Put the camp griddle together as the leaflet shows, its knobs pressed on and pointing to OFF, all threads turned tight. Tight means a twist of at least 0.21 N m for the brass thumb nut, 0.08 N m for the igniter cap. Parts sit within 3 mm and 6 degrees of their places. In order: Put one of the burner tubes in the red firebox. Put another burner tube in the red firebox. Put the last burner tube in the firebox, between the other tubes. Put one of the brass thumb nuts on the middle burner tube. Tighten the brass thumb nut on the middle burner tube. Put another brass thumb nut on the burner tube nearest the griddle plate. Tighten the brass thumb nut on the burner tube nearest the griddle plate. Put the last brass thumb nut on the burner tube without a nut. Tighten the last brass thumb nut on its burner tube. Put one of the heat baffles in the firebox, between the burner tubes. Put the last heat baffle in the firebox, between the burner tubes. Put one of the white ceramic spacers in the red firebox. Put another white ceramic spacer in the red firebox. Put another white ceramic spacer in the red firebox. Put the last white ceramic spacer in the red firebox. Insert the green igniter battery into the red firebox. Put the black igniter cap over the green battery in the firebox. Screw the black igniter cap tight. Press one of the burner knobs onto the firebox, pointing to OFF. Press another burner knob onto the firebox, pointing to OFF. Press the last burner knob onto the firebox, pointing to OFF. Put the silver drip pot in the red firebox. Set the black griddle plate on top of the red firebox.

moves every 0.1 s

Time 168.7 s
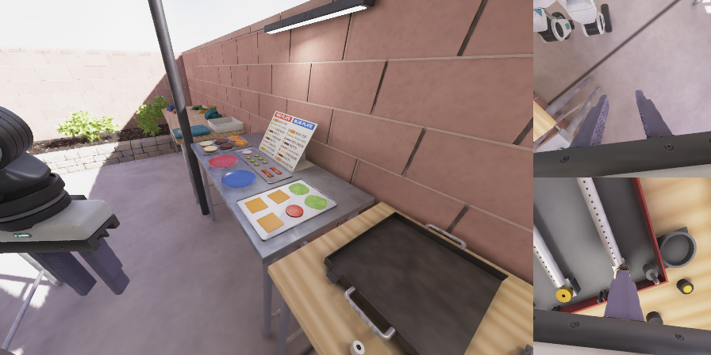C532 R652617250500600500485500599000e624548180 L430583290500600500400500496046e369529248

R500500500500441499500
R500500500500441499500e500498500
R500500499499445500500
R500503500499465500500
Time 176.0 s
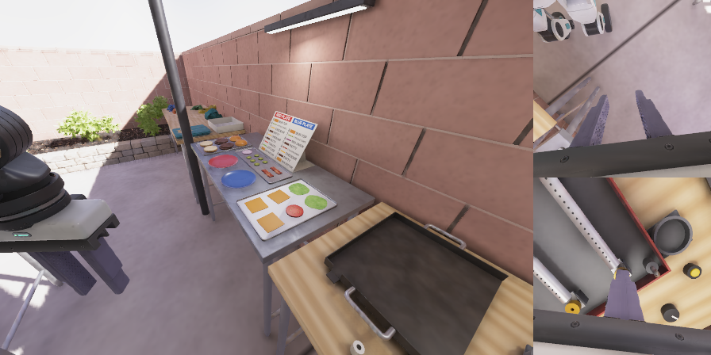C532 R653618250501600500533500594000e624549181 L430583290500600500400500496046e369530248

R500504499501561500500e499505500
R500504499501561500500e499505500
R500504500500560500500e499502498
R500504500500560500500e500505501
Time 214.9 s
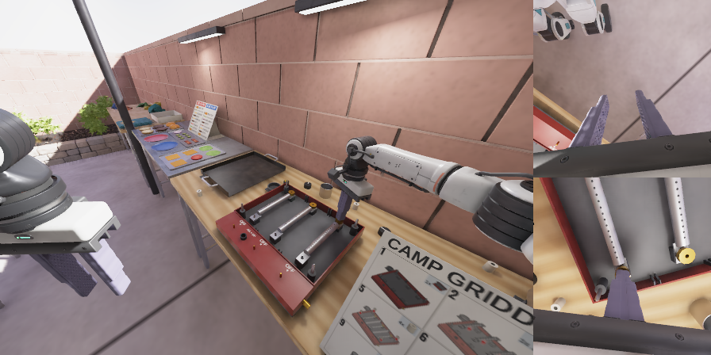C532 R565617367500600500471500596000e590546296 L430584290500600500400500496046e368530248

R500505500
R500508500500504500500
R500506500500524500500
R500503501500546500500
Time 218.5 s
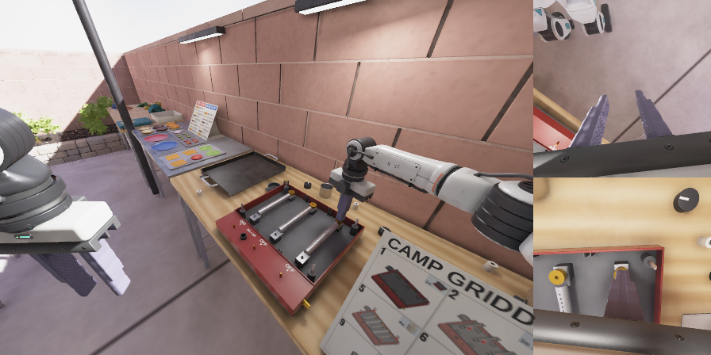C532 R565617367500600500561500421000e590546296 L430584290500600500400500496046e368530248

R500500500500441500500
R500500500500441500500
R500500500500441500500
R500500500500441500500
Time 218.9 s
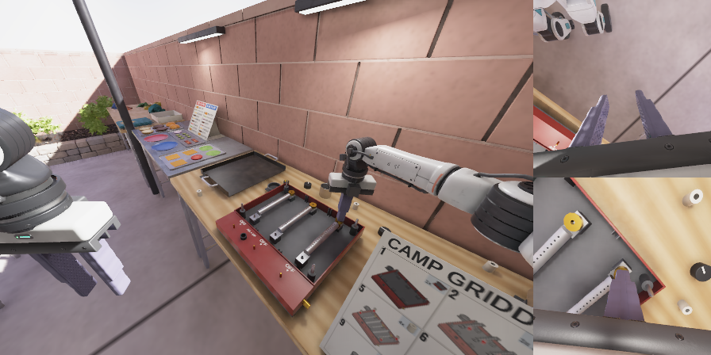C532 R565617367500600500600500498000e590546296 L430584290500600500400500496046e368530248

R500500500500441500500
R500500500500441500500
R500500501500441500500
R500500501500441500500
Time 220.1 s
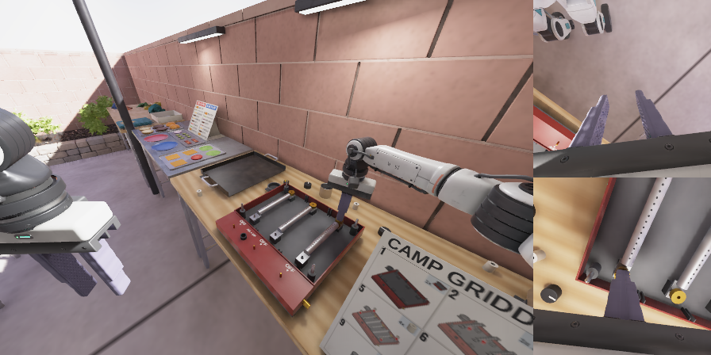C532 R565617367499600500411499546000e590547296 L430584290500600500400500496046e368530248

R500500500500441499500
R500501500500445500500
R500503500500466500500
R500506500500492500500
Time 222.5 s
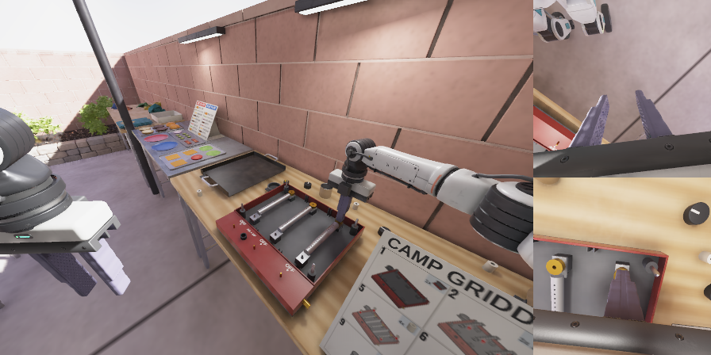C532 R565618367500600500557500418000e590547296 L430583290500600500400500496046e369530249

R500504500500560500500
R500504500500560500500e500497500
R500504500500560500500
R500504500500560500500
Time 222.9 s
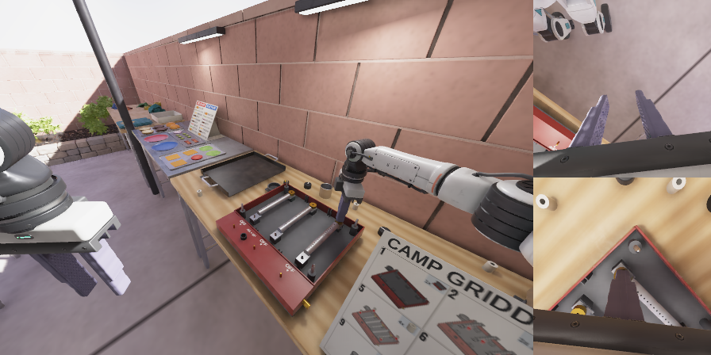C532 R565619367500600500472500404000e590546296 L430584290500600500400500496046e369530249

R500504500500561500500
R501504500500557500500
R501504500500536500500
hold
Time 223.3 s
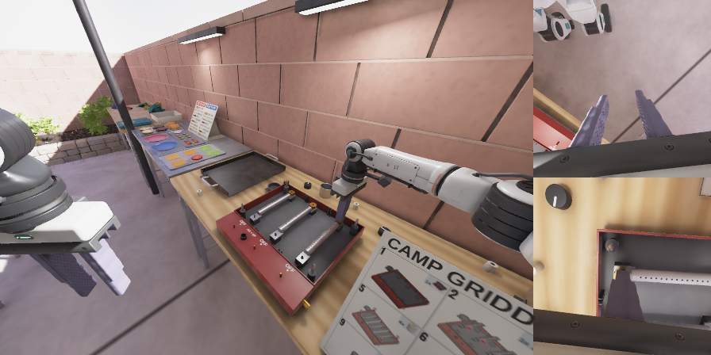C532 R565619367500600500420500440000e590546296 L430584290500600500400500496046e369530249

hold
hold
R501500500
R501498500500497500500
R500497500500476500500
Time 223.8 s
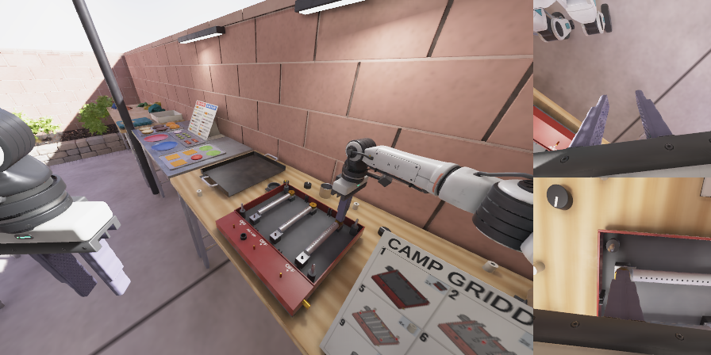C532 R565618367500600500424500435000e590546296 L430584290500600500400500496046e368530248

R500498500500453500500
R500500500500443500500
R500501500500442500500
R500500500500441500500
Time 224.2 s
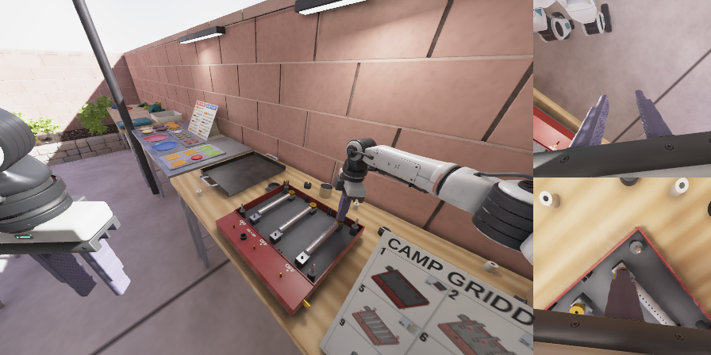C532 R565618367500600500498500400000e590546296 L430584290500600500400500496046e368530248

R500500500500441500500
R500500500500441500500
R500500500500441500500
R500500500500441500500
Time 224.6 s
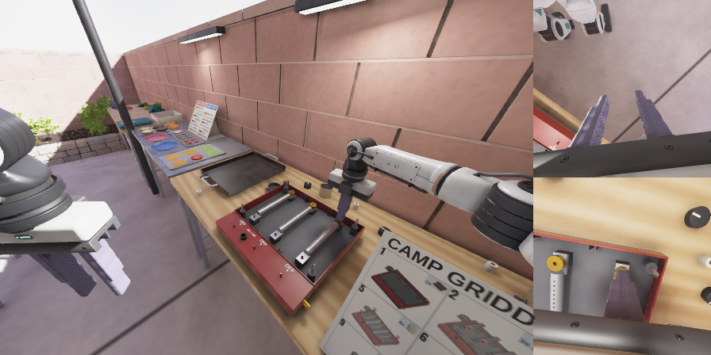C532 R565618367500600500577500436000e590546296 L430584290500600500400500496046e368530248

R500500500500441500500
R500500501500441500500
R500500501501441500500
R500500500500441500500
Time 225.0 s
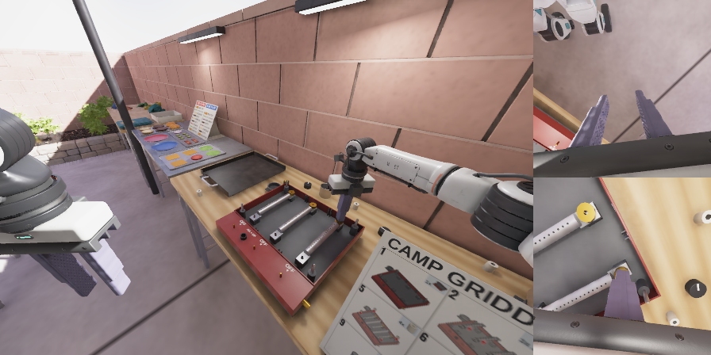C532 R565618367500600500598500520000e590546296 L430584290500600500400500496046e369530248

R500500500500441500500
R499500500500441500500
R500500500500441500500
R500500500500441500500
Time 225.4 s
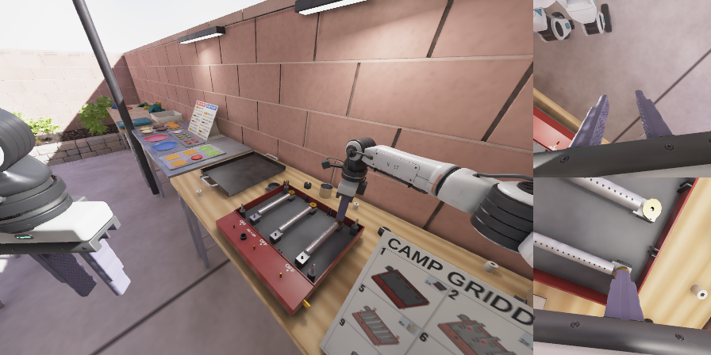C532 R565618367500600500546500589000e590546296 L430584290500600500400500496046e368530248

R500500500500441500500
R500500500500441500500
R500500500500441500500
R500500500500440500500
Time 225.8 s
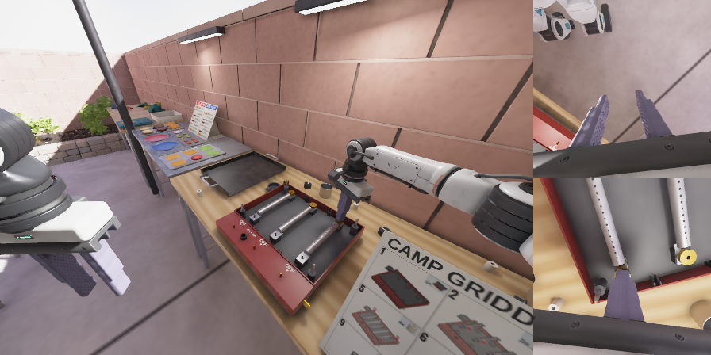C532 R565618367500600501459499591000e590547296 L430584290500600500400500496046e368530248

R500500500499440500500
R500500500499441500500
R500500500500441500500
R500500500500441500500
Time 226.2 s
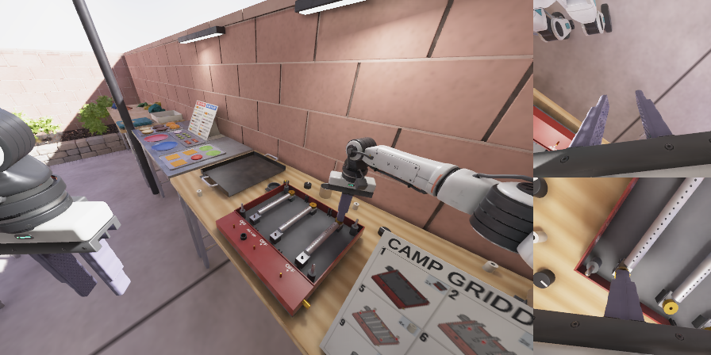C532 R565618367500600500403500525000e590547296 L430584290500600500400500496046e368530248

R500501500500445500500
R500503500500466500500
R500505500500492500500
R500504500500523500500
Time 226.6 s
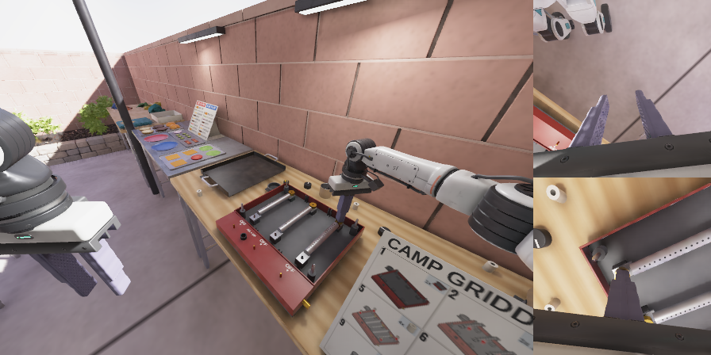C532 R565619367500600500400500490000e590547296 L430584290500600500400500496046e369530248

R500504500500547499500
R501504500500558500500
R501504500500560500500
R501504500500560500500
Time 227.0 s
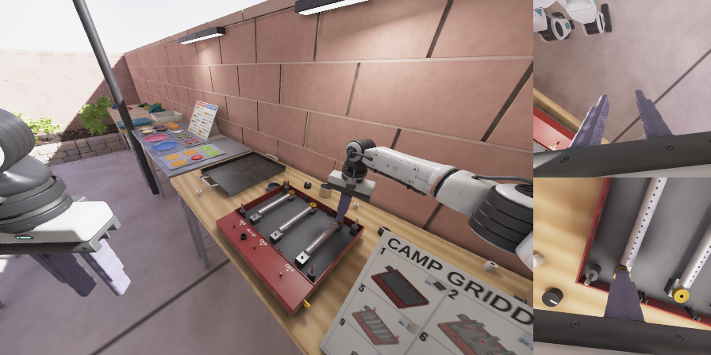C532 R565619367500600500427500568000e590547296 L430584290500600500400500496046e369530248

R500504500500560500500e500497501
R500504500500561500500e500498500
R500504500500561500500
R500504500500560500500
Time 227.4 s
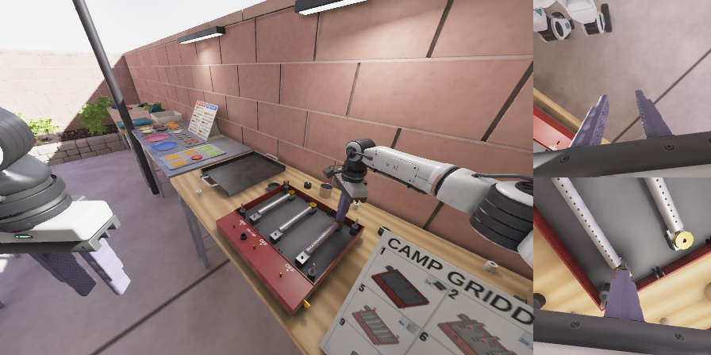C532 R565618367500600500508500600000e590546296 L430584290500600500400500496046e369530249

R500504500500560500500
R500504500500560500500
R500504500500560500500
R500504500500560500500
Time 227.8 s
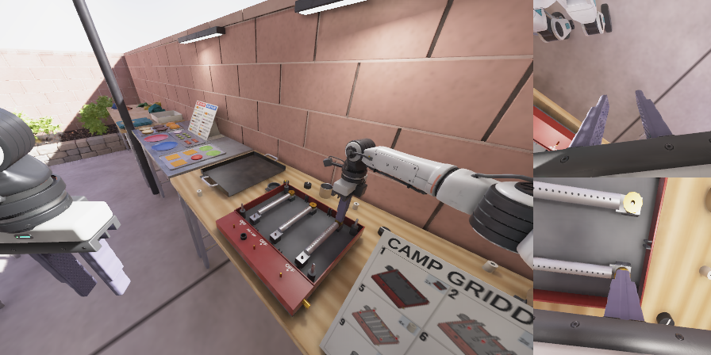C532 R565618367500600500582500557000e590547296 L430584290500600500400500496046e369530249

R500504500500560500500
R501504500500560500500
R501504500500561500500
R501504500500561500500
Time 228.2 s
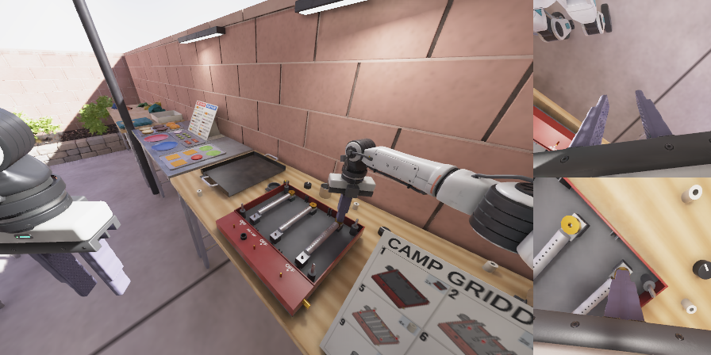C532 R565619367500600500596500471000e590547296 L430584290500600500400500496046e369530248

R501504500500560500500
R501504500500560500500
R501504500500560500500
R501504500500560500500
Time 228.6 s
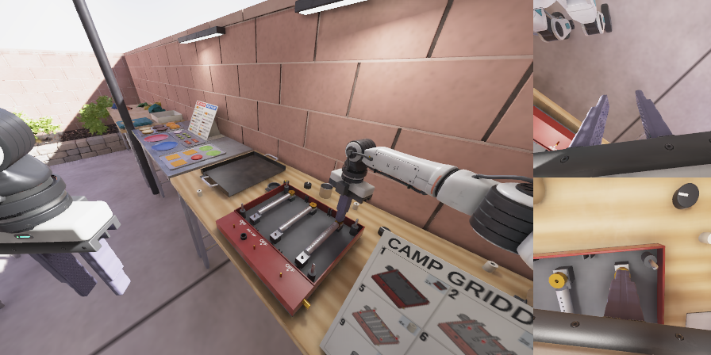C532 R565619367500600501537501407000e590547296 L430584290500600500400500496046e369530248

R501504500500560500500e500497501
R501504499499561500500
R501504499499561500500
R500504499500560500500
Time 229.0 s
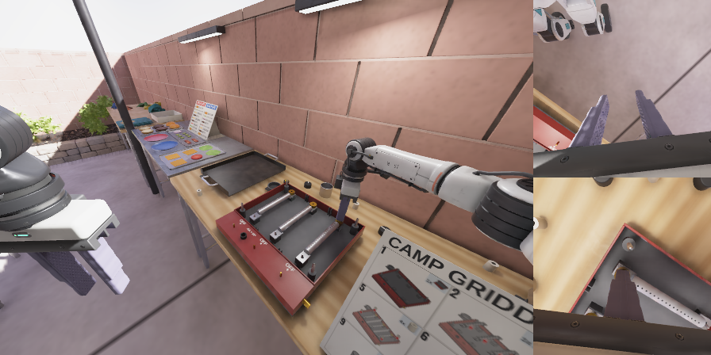C532 R565618367500600500450500413000e590545296 L430583290500600500400500496046e369529248

R500504499500556500500
R500504499499535500500
R500504499499513500500
hold
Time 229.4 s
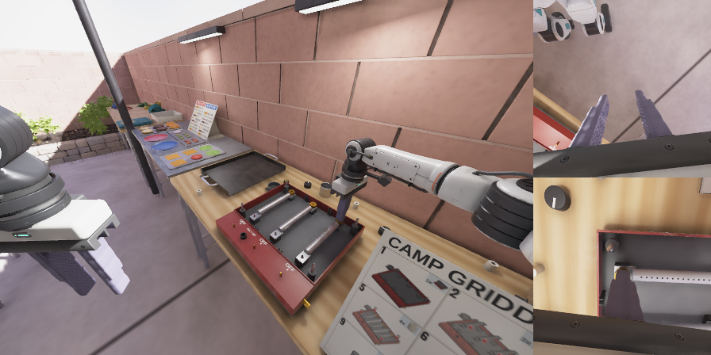C532 R565618367500600500419500441000e590545296 L430583290500600500400500496046e369529248

hold
R500500499
R500498499500496500500
R500497500500475500500
R500498500500453500500
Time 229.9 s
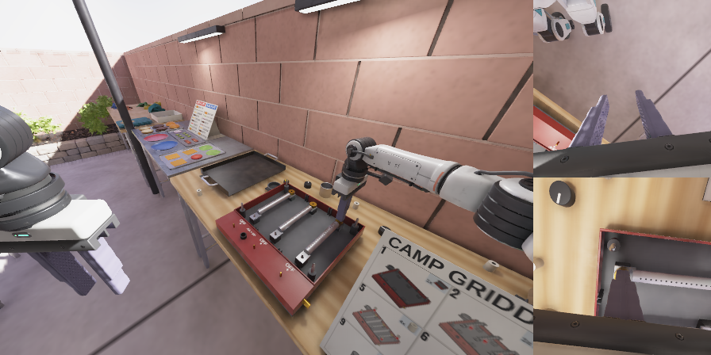C532 R565617367500600500430500429000e590545296 L430583290500600500400500496046e369529248

R500500500500443500500
R500500500500441500500
R500500500500441500500
R500500500500441500500
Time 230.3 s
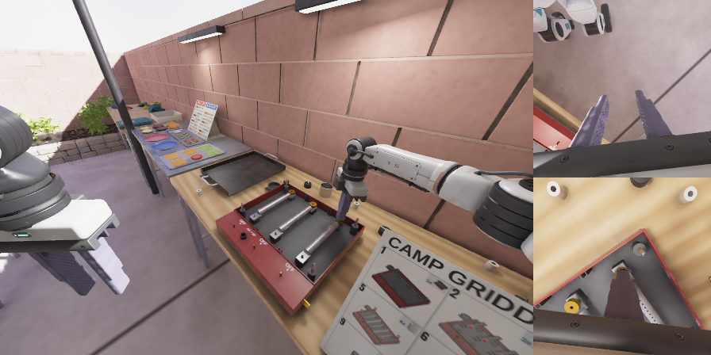C532 R565617367500600500509500400000e590545296 L430583290500600500400500496046e369529248

R500500500500441500500
R500500500500441500500
R500500500500441500500
R500500501500441500500
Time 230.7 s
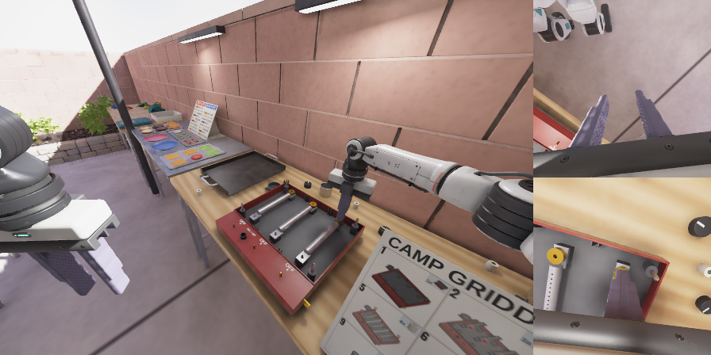C532 R565617367500600500584500445000e590545296 L430583290500600500400500496046e369529248

R500501501500441500500
R500501500500441500500
R500500500500441500500
R500500500500441500500
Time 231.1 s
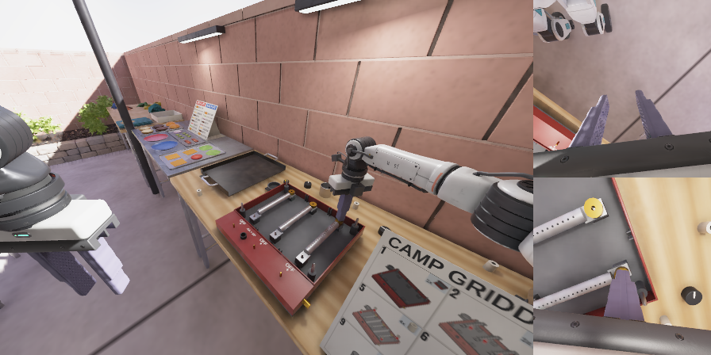C532 R565617367500600500595500531000e590546296 L430583290500600500400500496046e369529248

R500500500500441500500
R500500500500441500500
R500500500500441500500
R500500500500441500500
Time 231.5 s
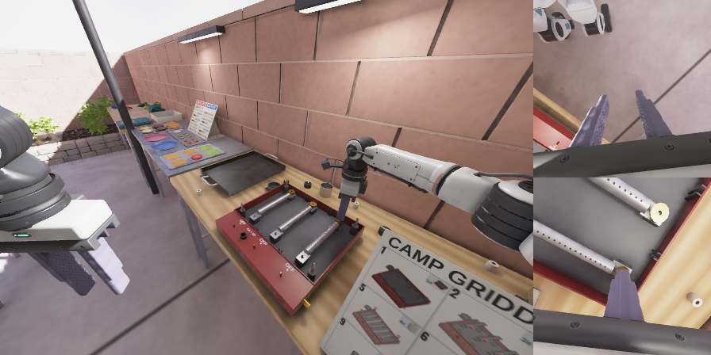C532 R565617367500600500535500593000e590546296 L430583290500600500400500496046e369529248

R500500500500441500500
R500500500500441500500
R500500500499441500500
R500500500499441500500
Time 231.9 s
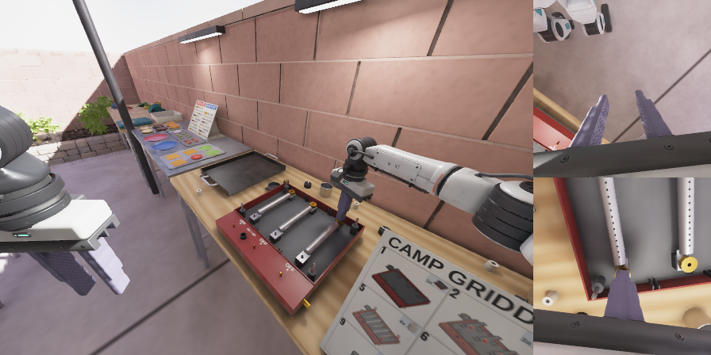C532 R565617367500600500449500586000e590546296 L430583290500600500400500496046e369529248

R499500500500441500500
R500500500500441500500
R500500500500441500500
R500501500500445500500
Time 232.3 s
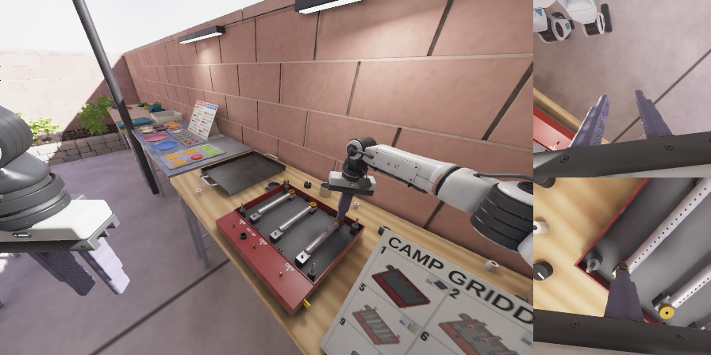C532 R565617367500600500401500514000e590546296 L430583290500600500400500496046e369529248

R500503500500465500500
R500505500500492500500
R500504500500523500500
R500504500500547500500e501498499
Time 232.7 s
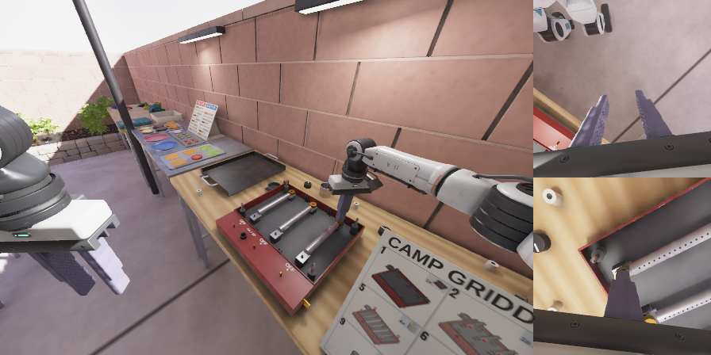C532 R565618367500600500400500499000e590547296 L430583290500600500400500496046e369530249

R500504500500558500500
R500504500500560500500
R500504500500561500500
R501504500500561500500
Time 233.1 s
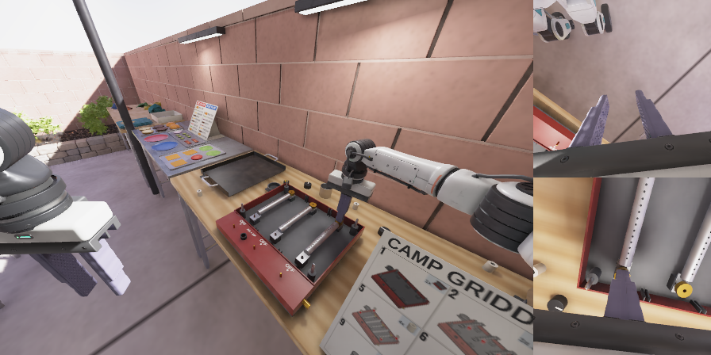C532 R565619367500600500435500576000e590547296 L430584290500600500400500496046e369530249

R501504500500560500500
R501504500500560500500
R501504500500561500500
R501504500500561500500
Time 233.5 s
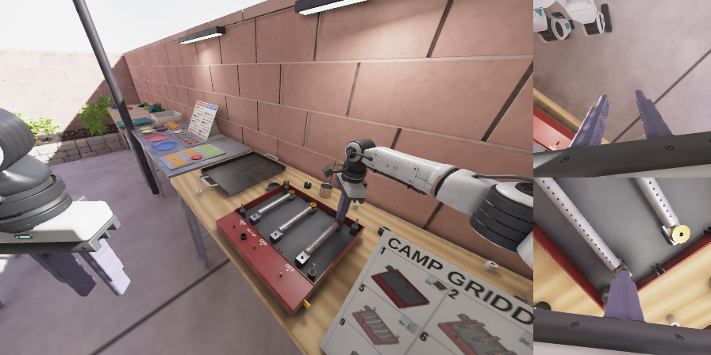C532 R565619367500600500518500598000e590547296 L430584290500600500400500496046e369530249

R501504500500560500500
R501504500500560500500
R501504500500561500500
R501504500500561500500
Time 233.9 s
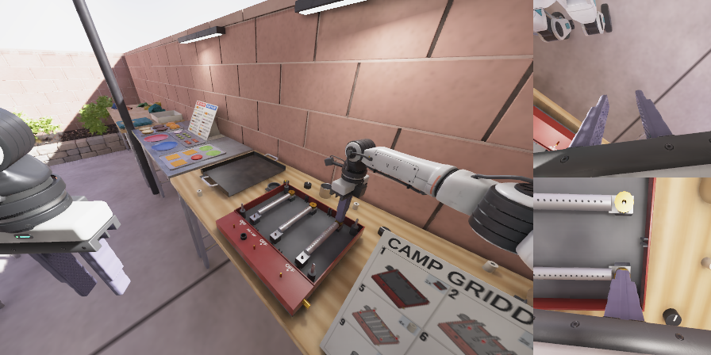C532 R565619367500600500588500547000e590547296 L430583290500600500400500496046e369530248

R501504500500560500500
R501504499500560500500
R501504499500561500500
R501504499500561500500e501499500
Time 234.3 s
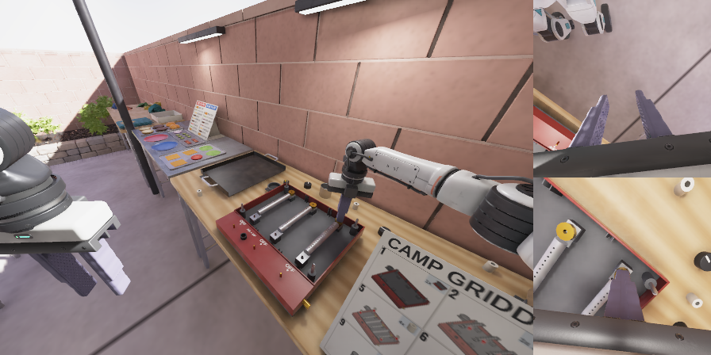C532 R565619367500600501592500460000e590547296 L430583290500600500400500496046e369530248

R501504499499560500500e500497499
R501504499499560500500
R500504499499560500500
R500504499500561500500
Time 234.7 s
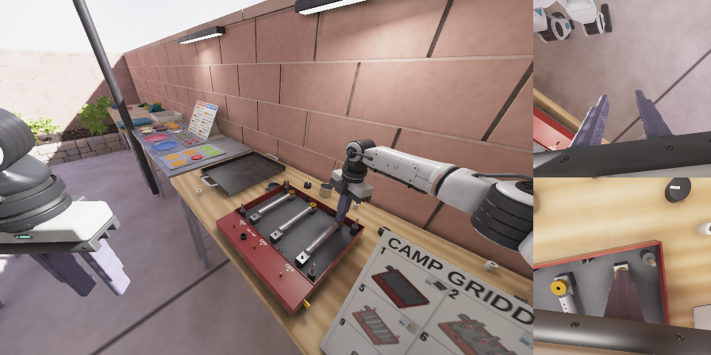C532 R565619367500600500527500404000e590546296 L430583290500600500400500496046e369530248

R500504499500561500500
R500504500499560500500
R500504500499560500500
R500504500500556500500
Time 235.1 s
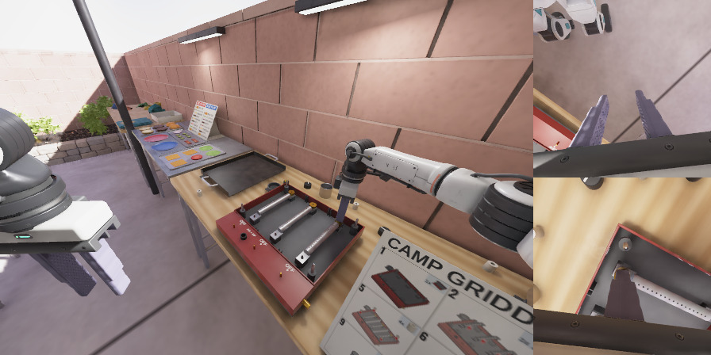C532 R565619367500600500442500419000e590546297 L430583290500600500400500496046e369530249

R500503500500536500500
hold
R500503500500503500500
hold
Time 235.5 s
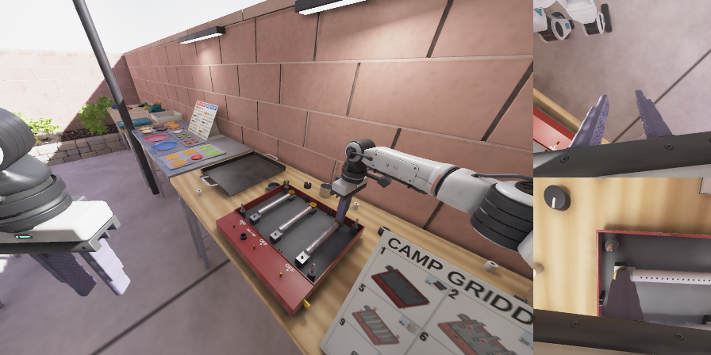C532 R565619367500600500419500441000e590546296 L430583290500600500400500496046e369530248

hold
R500500500
R500498500500496500500
R500497500500476500500
R500498500500454500500
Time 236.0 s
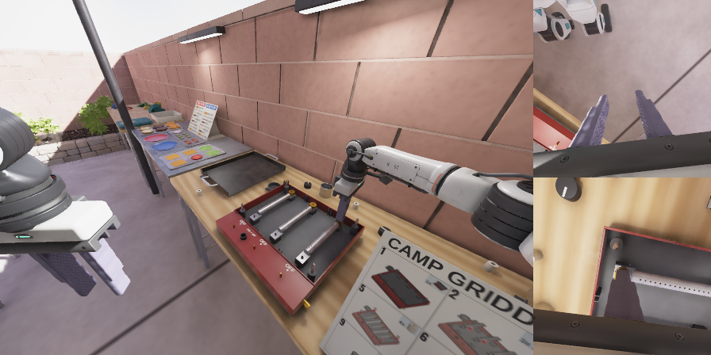C532 R565618367500600500437500423000e590546296 L430583290500600500400500496046e369530248

R500500500500443500500
R500501500500441500500
R501500500500441500500
R501500500500441500500
